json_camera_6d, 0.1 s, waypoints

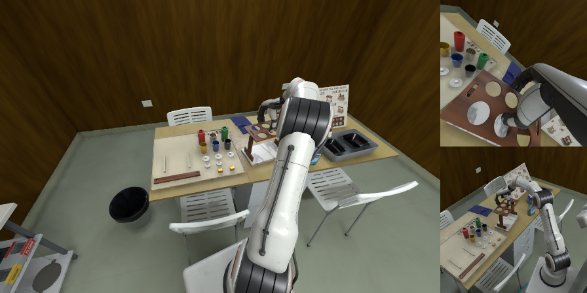R 263 -124 984, 1 74 67, -37 -62 69, 73, tips 21 17 177, 34 112 178, 9 112 178, -15 61 79, -31 60 72. Base. Head -24 43. Camera 794, 0 -72 -69
{"arm": {"position": [0.263, -0.124, 0.984], "rotation": [-0.931, 0.252, -0.266, -0.366, -0.624, 0.690], "gripper": 0.073, "thumb": [0.021, 0.017, 0.177], "index": [0.034, 0.112, 0.178], "middle": [0.009, 0.112, 0.178], "ring": [-0.015, 0.061, 0.079], "little": [-0.031, 0.060, 0.072]}, "base": [0.000, 0.000, 0.000], "head": [-0.417, 0.759]}

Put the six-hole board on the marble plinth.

{"arm": {"position": [0.262, -0.122, 0.986], "rotation": [-0.934, 0.242, -0.264, -0.358, -0.633, 0.687], "gripper": 0.059, "thumb": [0.024, 0.050, 0.172], "index": [0.033, 0.095, 0.176], "middle": [0.008, 0.094, 0.174], "ring": [-0.015, 0.062, 0.079], "little": [-0.031, 0.059, 0.072]}, "base": [0.000, 0.000, -0.001], "head": [-0.418, 0.759]}
